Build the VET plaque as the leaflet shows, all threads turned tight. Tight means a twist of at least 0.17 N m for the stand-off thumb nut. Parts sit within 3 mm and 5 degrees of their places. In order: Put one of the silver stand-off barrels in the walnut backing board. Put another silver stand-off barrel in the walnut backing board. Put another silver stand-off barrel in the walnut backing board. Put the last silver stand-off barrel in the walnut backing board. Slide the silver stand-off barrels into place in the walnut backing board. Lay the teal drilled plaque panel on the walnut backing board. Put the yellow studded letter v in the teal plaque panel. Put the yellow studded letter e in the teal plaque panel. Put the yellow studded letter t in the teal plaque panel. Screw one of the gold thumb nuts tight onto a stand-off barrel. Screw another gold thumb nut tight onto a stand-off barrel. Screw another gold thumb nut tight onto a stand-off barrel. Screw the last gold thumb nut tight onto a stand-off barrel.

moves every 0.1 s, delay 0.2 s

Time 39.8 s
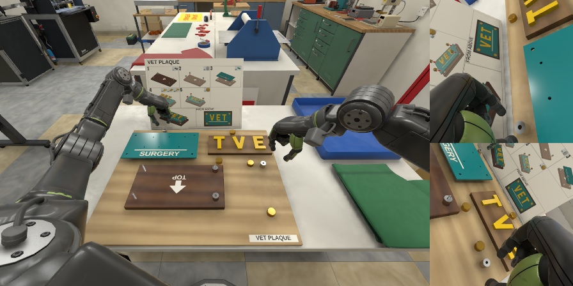C544 R546591334500600500442500581018t515524624i516570626m506543574r490540566l479539560e613556261 L443615399500600500406500466017t515475625i515431625m506456574r490460566l479461560e416580321

hold
hold
hold
R500499498
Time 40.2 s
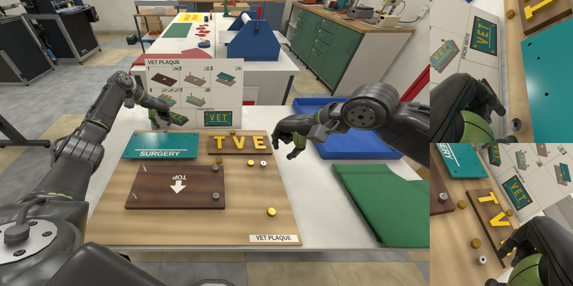C545 R550592332500600500443500582018t515524624i516570626m506543574r490540566l479539560e616557259 L446617396500600500406500465017t515475625i515431625m506456574r490460566l479461560e418582318

L500498498
R500499498
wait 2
L501499498
L501501497
L502502497
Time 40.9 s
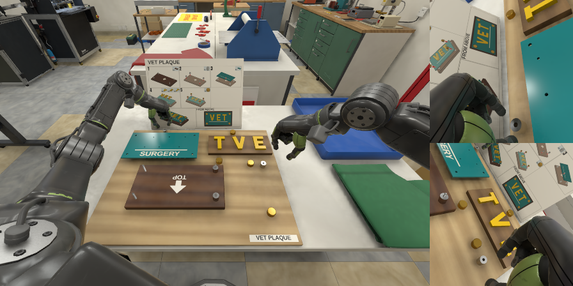C545 R549592332500600500442500582018t515524624i516570626m506543574r490540566l479539560e616557259 L446617396500600500406500465017t515475625i515431625m506456574r490460566l479461560e418582318

L503503497500501500500
L503503498
L503504498
L502504498
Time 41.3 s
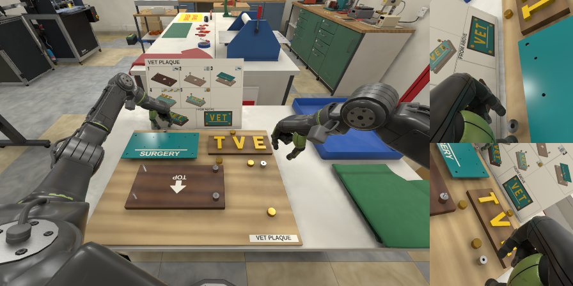C545 R549592332500600500442500582018t515524624i516570626m506543574r490540566l479539560e616557259 L446619396500600500406500466017t515475625i515431625m506456574r490460566l479461560e418583318

L501503498
L501503498
L501504498
L500504498
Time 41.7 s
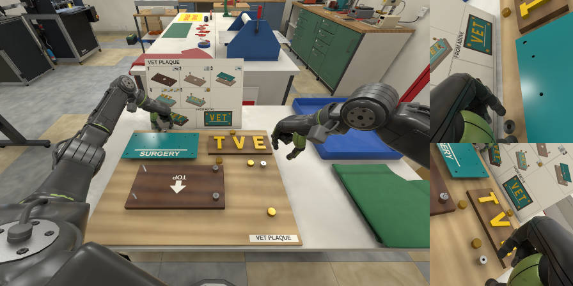C545 R549592332500600500442500582018t515524624i516570626m506543574r490540566l479539560e616557259 L447621396500600500406500466017t515475625i515431625m506456574r490460566l479461560e418584317

L500504498
L501504499
L501504499
L500503498
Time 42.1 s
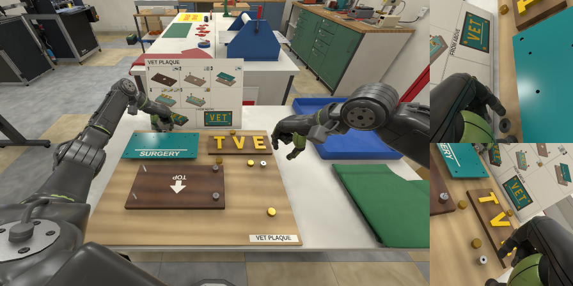C545 R549592332500600500442500582018t515524624i516570626m506543574r490540566l479539560e616557259 L447624395500600500406500466017t515475625i515431625m506456574r490460566l479461560e418585317

L500503498
L500505498
L500498498
hold
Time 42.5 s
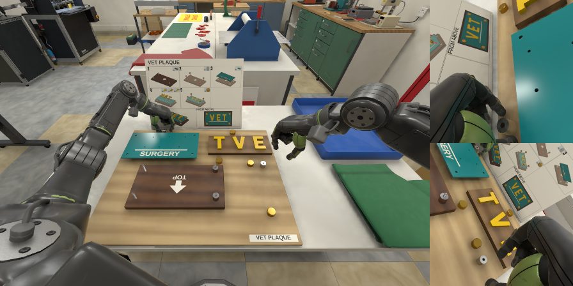C545 R549592332500600500442500582018t515524624i516570626m506543574r490540566l479539560e616557259 L447625396500600500406501466017t515475625i515431625m506456574r490460566l479461560e418585317

hold
hold
hold
hold
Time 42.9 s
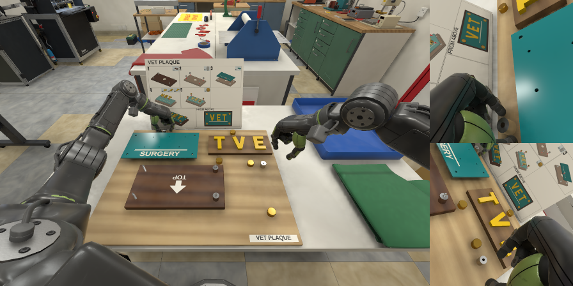C544 R547591335500600500443501582018t515524624i516570626m506543574r490540566l479539560e614556261 L445624398500600500406500466017t515475625i515431625m506456574r490460566l479461560e416585320

L500498498t500494500i500505500
L499498497
L499498497t500494500i500505500
Lt500495500i500505500
Lt500495500i500505500
